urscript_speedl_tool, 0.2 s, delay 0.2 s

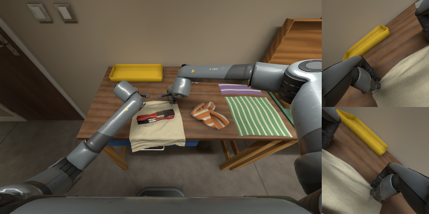R 56 548 480, 0 100 1, -11 -1 99, 0, tips 16 36 124, 24 48 124, 6 48 125, -13 48 121. L -141 548 466, 0 100 0, 10 0 -99, 0, tips 16 -35 125, 24 -48 124, 6 -48 125, -13 -48 121. Base. Head 0 52. Camera 1415, 0 79 62, 100 0 0

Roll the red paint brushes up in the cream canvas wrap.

speedl(in_tool([0.002, 0.011, -0.035, 0.00, 0.00, 0.00]), a=5) # right
rq_move(254) # right
set_thumb([0.000, 0.000, 0.000]) # right
set_index([0.000, 0.000, 0.000]) # right
set_middle([0.000, 0.000, 0.000]) # right
set_ring([0.000, 0.000, 0.000]) # right
speedl(in_tool([0.001, -0.008, -0.040, 0.00, 0.00, 0.00]), a=5) # left
rq_move(255) # left
set_thumb([0.000, 0.000, 0.000]) # left
set_index([0.000, 0.000, 0.000]) # left
set_middle([0.000, 0.000, 0.000]) # left
set_ring([0.000, 0.000, 0.000]) # left
set_base([0.000, 0.000, 0.00])
set_head([0.00, 0.00])
